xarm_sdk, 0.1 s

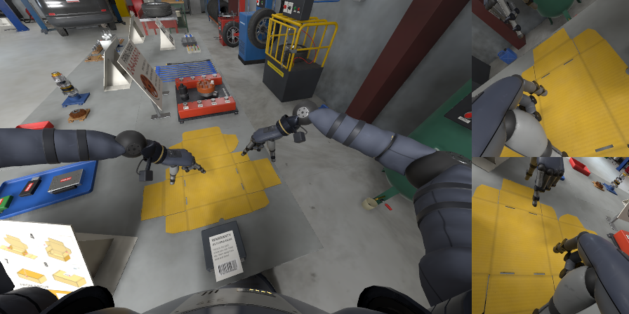R 527 -86 959, -11 10 -99, 19 98 8, 72, tips 15 -12 123, 16 106 124, 6 43 74, -10 40 66, -22 39 60. L 456 175 927, 0 0 -100, -41 91 0, 72, tips 15 12 123, 15 -105 124, 6 -43 74, -10 -40 66, -21 -39 60. Base. Head 0 49. Camera 128 0 1414, 66 0 -76, 0 -100 0
right.set_servo_cartesian([526.7, -85.5, 958.5, 175.3, -7.1, 169.5])
right.set_gripper_position(635)
right.move_thumb(15.1, -12.3, 123.0)
right.move_index(15.6, 105.5, 123.8)
right.move_middle(5.9, 43.4, 74.1)
right.move_ring(-10.2, 40.0, 66.4)
right.move_little(-21.7, 38.9, 60.0)
left.set_servo_cartesian([455.9, 175.5, 926.6, 179.8, 0.0, -155.8])
left.set_gripper_position(635)
left.move_thumb(15.1, 12.3, 123.0)
left.move_index(15.1, -105.5, 123.6)
left.move_middle(6.3, -43.4, 74.4)
left.move_ring(-9.8, -39.9, 66.0)
left.move_little(-21.4, -38.8, 59.7)
base.move(0.0, 0.0, 0.0)
head.move(0.0, 49.0)

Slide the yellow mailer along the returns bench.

right.set_servo_cartesian([519.1, -41.0, 945.0, 176.7, -3.9, 177.5])
right.set_gripper_position(634)
right.move_thumb(14.9, -12.0, 123.1)
right.move_index(15.5, 105.6, 124.0)
right.move_middle(5.9, 43.4, 74.0)
right.move_ring(-10.2, 40.0, 66.2)
right.move_little(-21.2, 39.2, 59.9)
left.set_servo_cartesian([455.8, 175.3, 927.0, 179.9, 0.0, -155.8])
left.set_gripper_position(634)
left.move_thumb(15.1, 12.0, 123.1)
left.move_index(15.4, -105.7, 124.2)
left.move_middle(6.2, -43.6, 74.6)
left.move_ring(-9.9, -40.0, 65.8)
left.move_little(-21.2, -38.9, 59.6)
